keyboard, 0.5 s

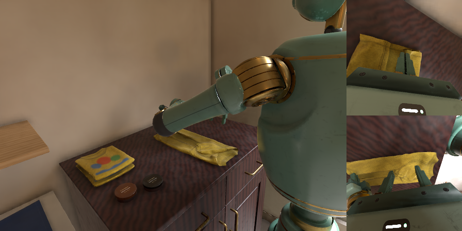R 189 361 883, -16 98 -9, 75 6 -66, 55. L -43 457 1025, -25 78 57, 69 -27 67, 2. Base. Camera 487, -2 35 94, 100 6 0

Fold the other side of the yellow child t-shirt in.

L> a3 s3 z22
